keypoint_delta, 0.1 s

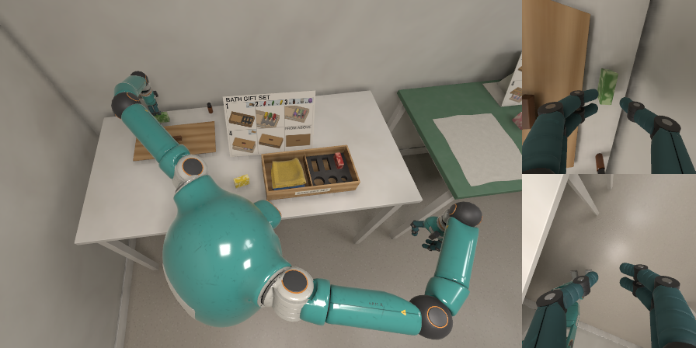R 555 926 270, 0 100 1, 66 1 -75, 30, tips 0 -24 145, 12 23 147, -12 23 147. L -558 987 973, -8 97 24, -25 -26 93, 30, tips 0 24 146, 12 -23 146, -12 -23 146. Base. Camera 1101, -1 86 50, 100 2 0

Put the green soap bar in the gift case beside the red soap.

R500500500497501504503501497t500500500i500500500m500500500 L500503501499499506501501496t500504499i500496500m500496500 B500500500
